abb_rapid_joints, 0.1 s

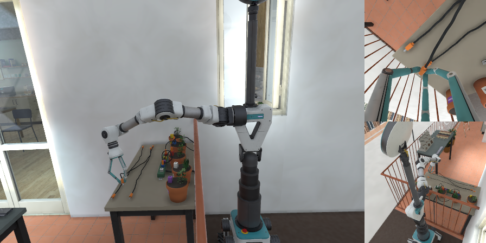R joints 124 50 101 74 65 82 -46, 244 -794 98, 23 24 -94, -35 93 15, 6, tips 0 -20 197, 3 2 199, -3 3 199. Torso joints 336. Base. Camera 1339 -369 746, -96 -6 -27, -4 100 -6
MoveAbsJ [123.9,50.1,100.9,74.2,65.1,82.1,-46.1], vmax, fine, tool0;
g_MoveTo 5.7;
Set_thumb [0.0,-19.9,197.4];
Set_index [3.0,1.9,199.2];
Set_middle [-3.5,2.6,199.2];
Set_torso [335.6];
Set_base [0.0,0.0,0.0];

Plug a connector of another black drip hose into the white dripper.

MoveAbsJ [122.4,40.5,95.5,81.5,60.9,82.7,-37.5], vmax, fine, tool0;
g_MoveTo 71.6;
Set_thumb [0.0,19.1,179.4];
Set_index [-48.0,-27.1,160.2];
Set_middle [47.5,-27.4,160.2];
Set_base [0.2,0.0,0.0];
